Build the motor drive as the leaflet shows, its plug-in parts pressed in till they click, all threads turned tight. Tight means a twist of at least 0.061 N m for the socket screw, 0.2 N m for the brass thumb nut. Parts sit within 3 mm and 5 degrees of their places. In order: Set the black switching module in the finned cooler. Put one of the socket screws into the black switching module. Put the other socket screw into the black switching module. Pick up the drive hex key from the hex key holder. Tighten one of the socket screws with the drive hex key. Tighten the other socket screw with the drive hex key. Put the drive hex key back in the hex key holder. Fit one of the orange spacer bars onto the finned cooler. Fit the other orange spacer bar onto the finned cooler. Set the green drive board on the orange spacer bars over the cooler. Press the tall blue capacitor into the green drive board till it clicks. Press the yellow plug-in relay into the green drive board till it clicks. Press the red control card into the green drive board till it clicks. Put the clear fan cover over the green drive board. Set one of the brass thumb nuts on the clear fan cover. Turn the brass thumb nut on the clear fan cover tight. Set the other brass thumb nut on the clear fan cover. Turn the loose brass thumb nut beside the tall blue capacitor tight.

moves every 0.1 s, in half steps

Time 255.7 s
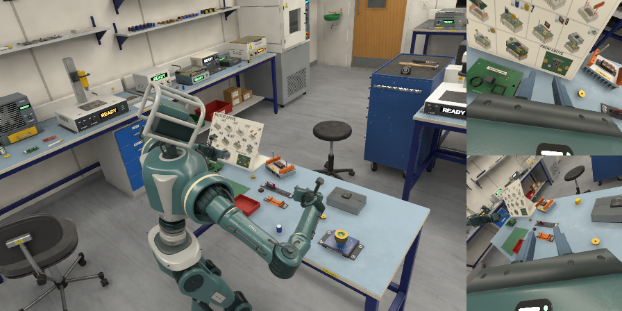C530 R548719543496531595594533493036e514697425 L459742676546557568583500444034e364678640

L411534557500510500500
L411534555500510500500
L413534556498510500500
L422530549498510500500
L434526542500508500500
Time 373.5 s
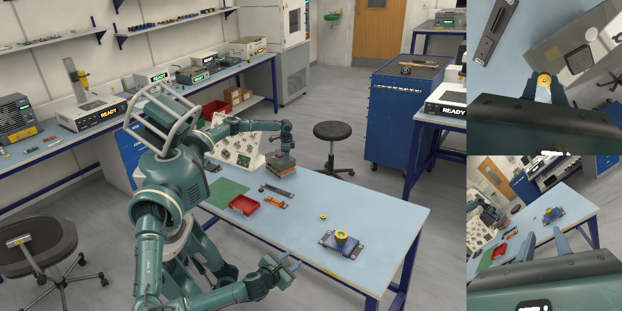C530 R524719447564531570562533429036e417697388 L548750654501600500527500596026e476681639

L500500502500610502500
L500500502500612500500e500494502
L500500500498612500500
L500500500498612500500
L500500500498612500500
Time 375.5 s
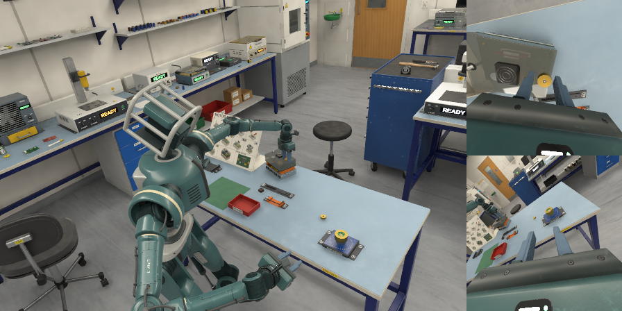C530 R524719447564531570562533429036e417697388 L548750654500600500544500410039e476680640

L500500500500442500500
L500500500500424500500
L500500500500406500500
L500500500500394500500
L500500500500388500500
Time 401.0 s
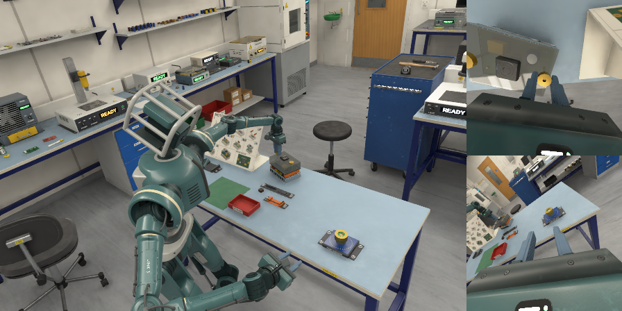C530 R524719447564531570562533429036e417697388 L538749675500600500451500587026e472680642

L500502500500616502500
L500502500500616502500
L500502500500616500500
L500502502498616500500
L500502502498618502500
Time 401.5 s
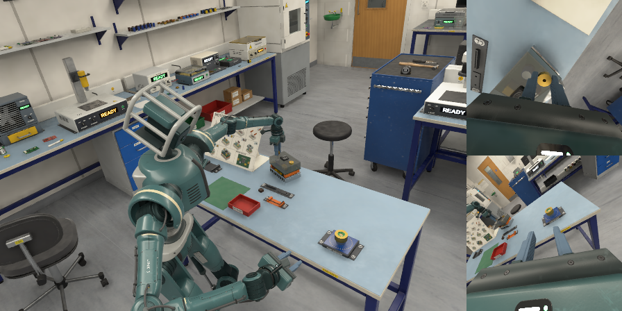C530 R524719447564531570562533429036e417697388 L538749675501600500550500587026e472680642

L500502502500618500500e502494502
L500502502500616500500
L500502502500616500500
L500502502500616500500
L500502502500616500500
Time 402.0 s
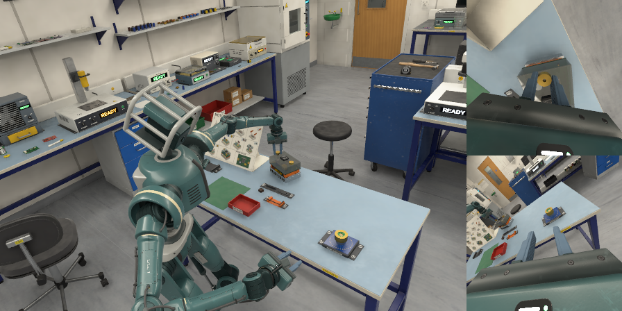C530 R524719447564531570562533429036e417697388 L538749675500600500600500500026e472680642

L502502502500606500500
L502502502500592502500
L502502502500572500500
L502502502500554500500
L502502500500530500500
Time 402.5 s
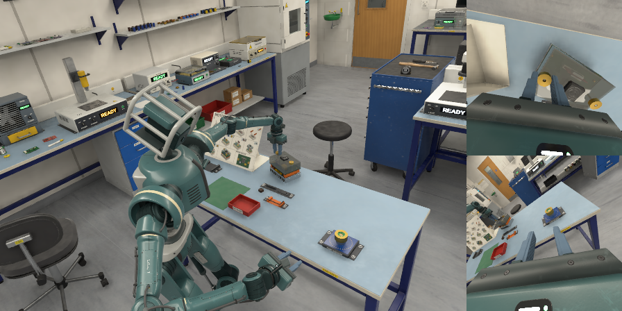C530 R524719447564531570562533429036e417697388 L538749675500600500569500428026e472680642

L502502500500510500512
hold
hold
hold
L500500500500496500500
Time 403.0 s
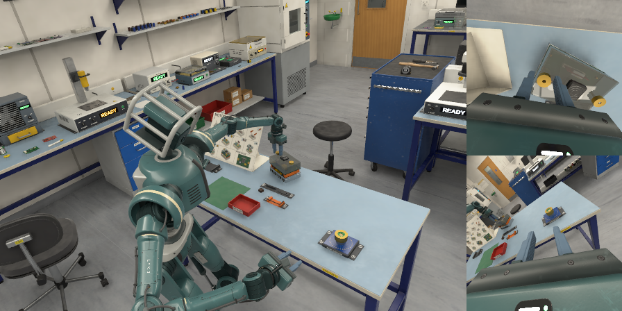C530 R524719447564531570562533429036e417697388 L538749675500600500563500422038e472680642

L500500500500482500500
L500500500500462500500
L500500500500440500500
L500500500500420500500
L500500500500404500500
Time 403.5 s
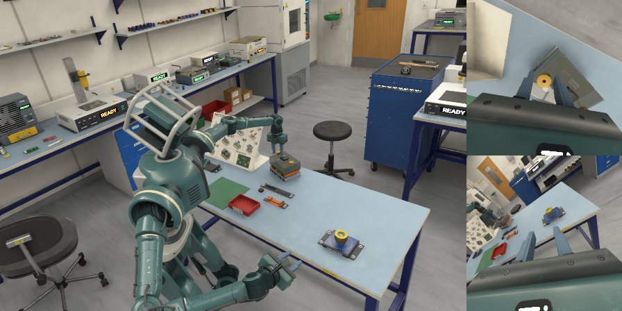C530 R524719447564531570562533429036e417697388 L538749675500600500588500453038e472680642

L500500500502392500500e500492500
L500500500502384500500
L500498500500382498500
L500500500500384500500
L500500500500384500500
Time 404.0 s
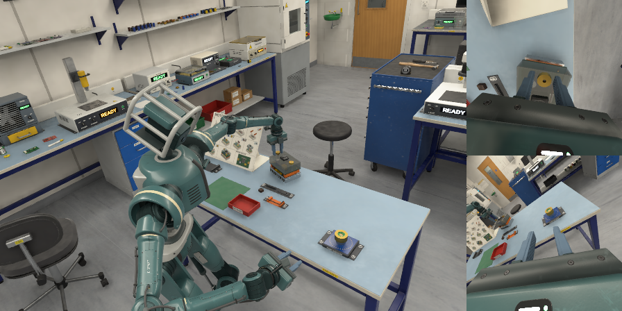C530 R524719447564531570562533429036e417698388 L538749675500600500587500550038e472680642

L500500500502384500500
L498500500502384500500
L500500500500384500500
L500500500500384500500
L500500500500384500500
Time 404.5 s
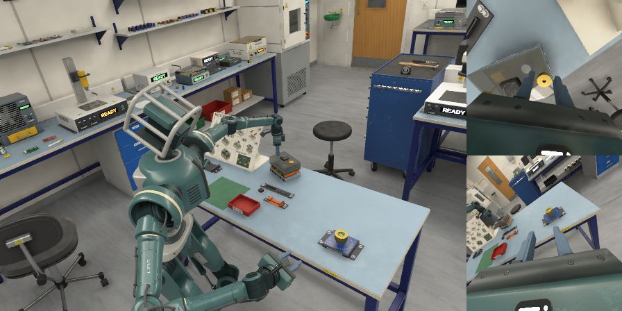C530 R524719447564531570562533429036e417697388 L538749675500600500511500599038e472680642

L500500500502384498500e500494502
L500500500502382498500
L500500498500382500500
L500502500500384500500
L500500500500384500500
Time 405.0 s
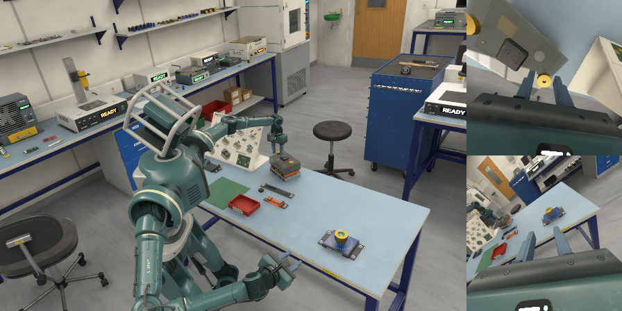C530 R524719447564531570562533429036e417697388 L538749675500600500414500551038e472680641

L500500500500384498500
L500500500500386500500
L500500500502394500500
L500500500502408500500
L500500500500428500500e500492500
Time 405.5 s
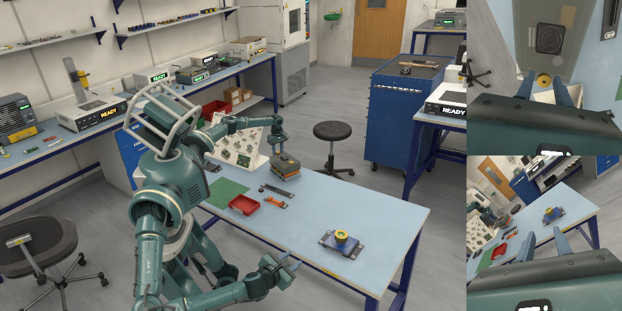C530 R524719447564531570562533429036e417697388 L538749675500600500409500459038e472680642

L500500500500448500500
L500498500500470498500
L500500500500488500483
hold
L502500500500502500500
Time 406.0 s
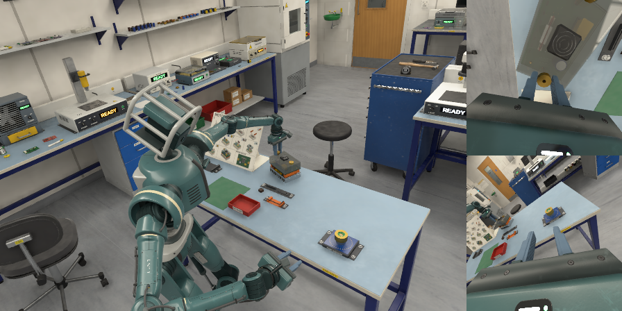C530 R524719447564531570562533429036e417697388 L538749675500600500422500437027e473679641

L500500500
hold
L500500500500500500493
L500500500500500500504
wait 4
L500500500500518500500
L500500500500540500500
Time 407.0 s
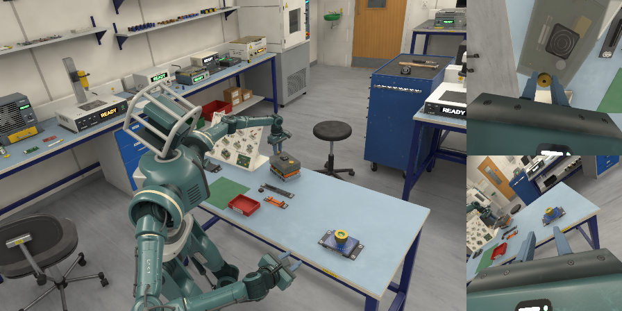C530 R524719447564531570562533429036e417697388 L538749675500600500419500441026e473679642

L500500500500562500500
L500500500500580500500
L500500500500596500500
L500500500498608500500
L500500500498616500500
